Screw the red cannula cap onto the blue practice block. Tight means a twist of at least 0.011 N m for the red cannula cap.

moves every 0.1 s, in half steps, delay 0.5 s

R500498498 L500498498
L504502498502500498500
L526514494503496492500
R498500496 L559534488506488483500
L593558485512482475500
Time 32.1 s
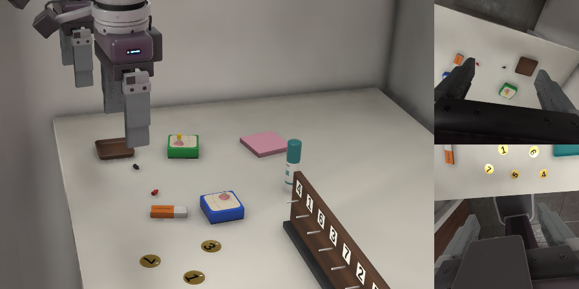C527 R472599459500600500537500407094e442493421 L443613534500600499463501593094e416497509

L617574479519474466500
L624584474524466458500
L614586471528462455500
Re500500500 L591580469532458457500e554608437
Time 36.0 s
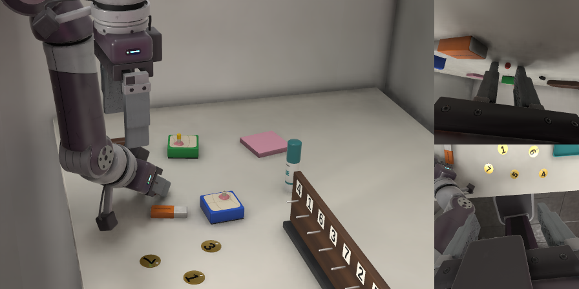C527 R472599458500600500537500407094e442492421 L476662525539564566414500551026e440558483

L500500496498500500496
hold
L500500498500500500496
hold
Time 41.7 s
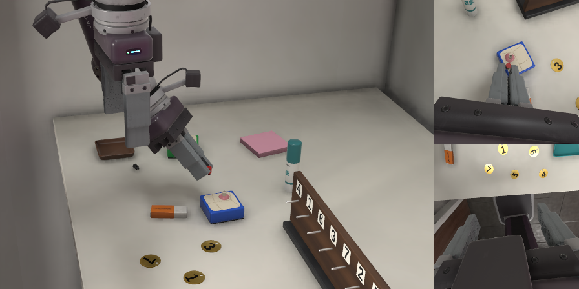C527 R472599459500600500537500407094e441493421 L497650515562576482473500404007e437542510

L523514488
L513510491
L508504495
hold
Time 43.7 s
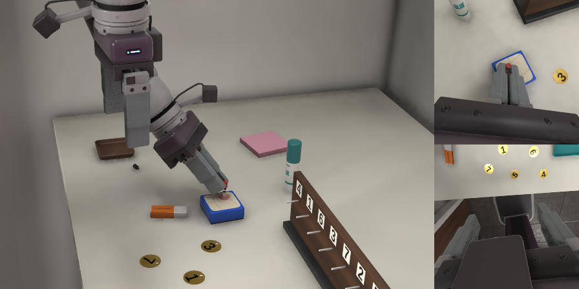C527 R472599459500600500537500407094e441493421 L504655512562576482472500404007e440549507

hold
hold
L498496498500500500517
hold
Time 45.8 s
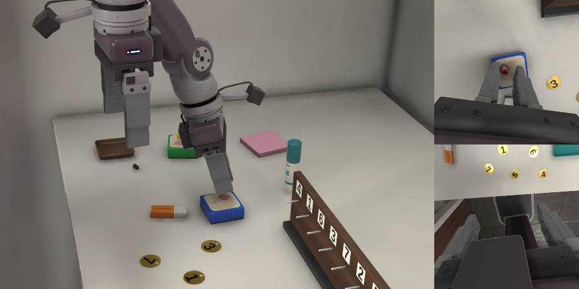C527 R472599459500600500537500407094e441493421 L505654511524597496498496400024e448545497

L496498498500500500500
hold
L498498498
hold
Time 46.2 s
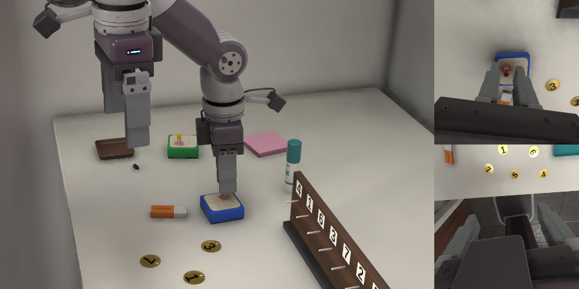C527 R472599459500600500537500407094e441493421 L506654511504600501510501401024e448558493

hold
L494500497
L494502497500500500497
hold
L496498498500500500497
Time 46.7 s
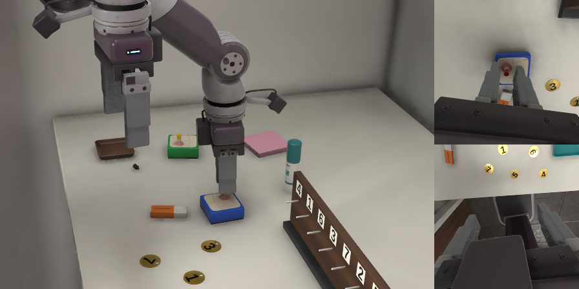C527 R472599459500600500537500407094e441493421 L506654511503600501511501401024e448559492

hold
L498498498500500500497
L498498498
L498496498500500500497
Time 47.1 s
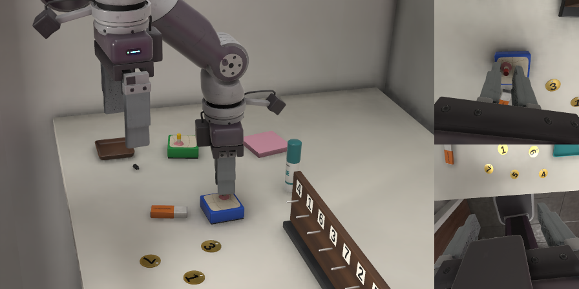C527 R472599459500600500537500407094e441493421 L505655511503600501511501401021e448559492

L498496498
L498498498500500500497
hold
L496498498500500500497
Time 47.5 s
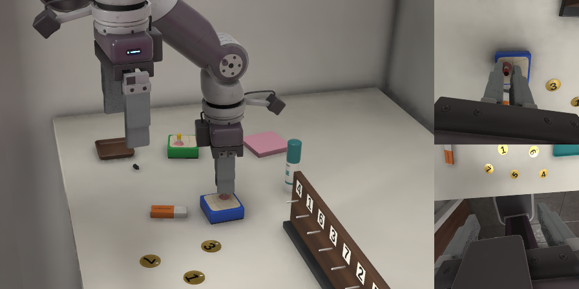C527 R472599459500600500537500407094e441493421 L505655511503600501511501401015e448559492

hold
hold
hold
L498496496502518500500
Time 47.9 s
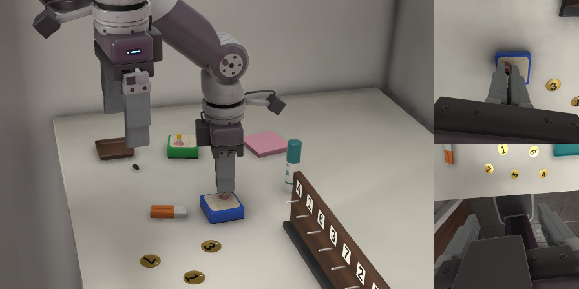C527 R472599459500600500537500407094e441493421 L505655511503600501511500401008e448559492

L498498496504564500500
L498498498504604502500
L498498498504618504500
L498498498504620504500
L498498498504620502500
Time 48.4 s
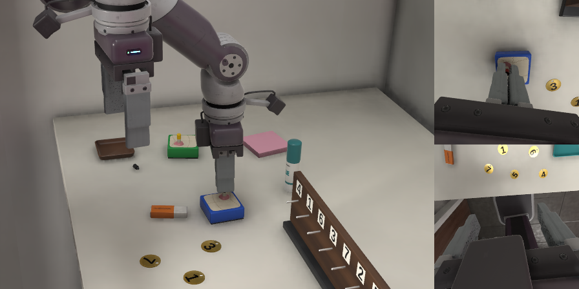C527 R472599459500600500537500407094e441493421 L505655511503600501511500401007e448559492

L498498500504620502500
L498498500504620502500
L498498498506620501500
L498498498506620501500
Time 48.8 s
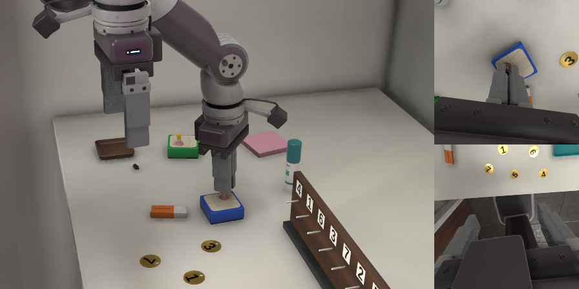C527 R472599459500600500537500407094e441493421 L505655511503600501448502414007e448559492

L498500498504620502500
L498500498504620502500
L498500498506620501500
L498500498506620503500
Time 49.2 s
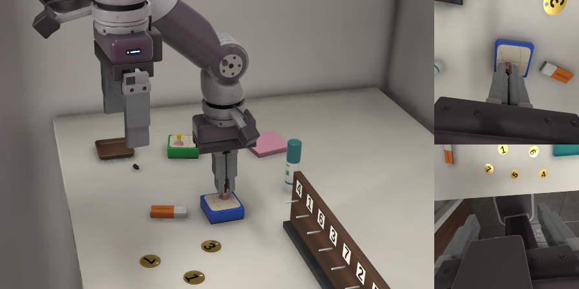C527 R472599459500600500537500407094e441493421 L505655511503600501401503488007e448559492

L498500498506620503500
L498500498504620502500
L498500498504620502500
L498500498506620501500
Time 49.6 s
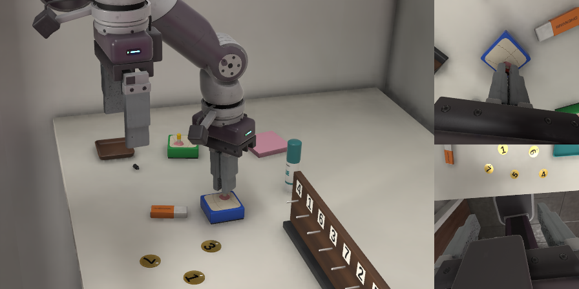C527 R472599459500600500537500407094e441493421 L505655511504600501428502570007e448559493

L498500498506620501500
L498500496506620503500
L498500496504620504500
L498502498504620502500
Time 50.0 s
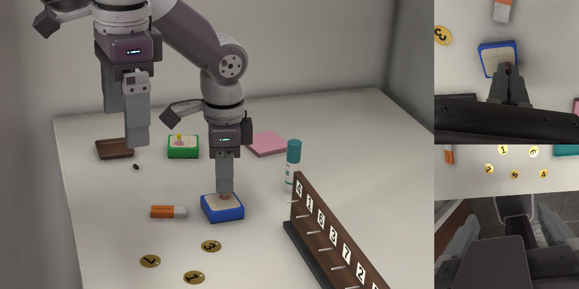C527 R472599459500600500537500407094e441493421 L505655511503600501510499600007e448559492

L498502498504620502500
L498502498506620501500
L498502498506620501500
L498502498504618502500
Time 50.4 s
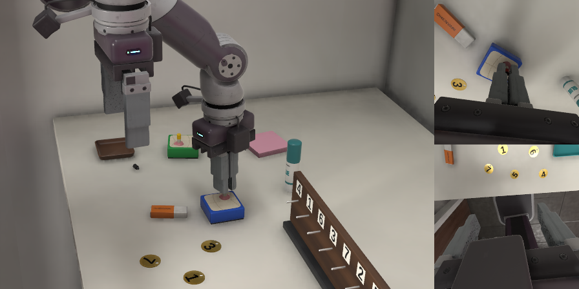C527 R472599459500600500537500407094e441493421 L505655511503600501584497555007e448559492

L498502498504600502500
L496502498502556502500
L496502498502518500511
hold
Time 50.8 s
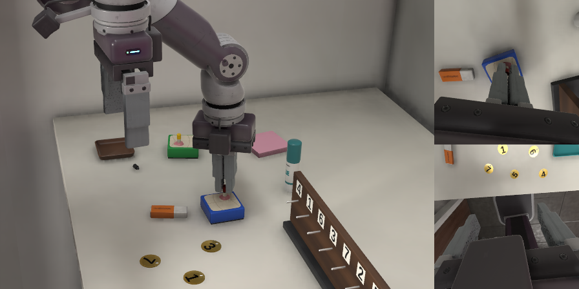C527 R472599459500600500537500407094e441493421 L505655511503600501595497468007e448560492

hold
L498496498500498500500
L498496498498480500500
L498496498498434498500
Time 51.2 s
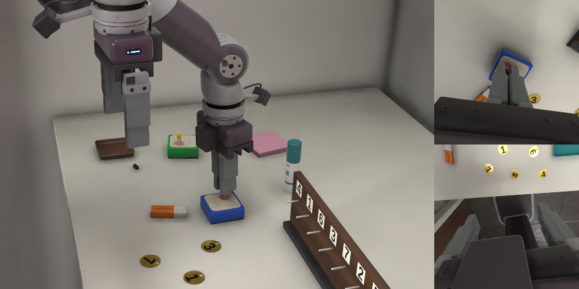C527 R472599459500600500537500407094e442493421 L505655511503600501553499415007e448560492

L498498498496396498500
L498498498496382496500
L498496498496380496500
L498496498496380498500
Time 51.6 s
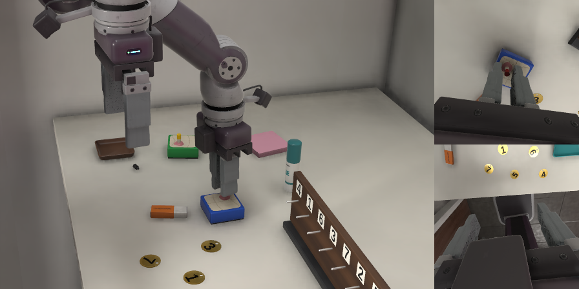C527 R472599459500600500537500407094e441493421 L505655511503600501552499415018e448560492

L498496498496382498500
L498498498496380498500
L498496498496378498500
L496498496496380496500
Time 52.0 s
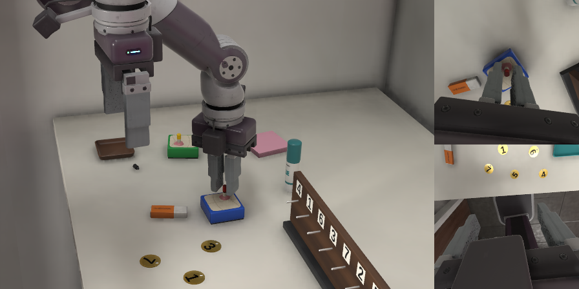C527 R472599459500600500537500407094e441493421 L505656511503600501593497464018e448560492

L498496498496380496500
L496496498494382499500
L498496498494380499500
L496498498496380496500
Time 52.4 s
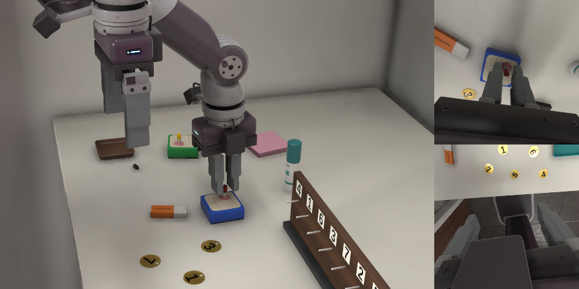C527 R472599459500600500537500407094e441493421 L506655511503600501586497551018e448560492

L498498498496380496500
L498496498496380498500
L498498498496380498500
L498498498496380496500
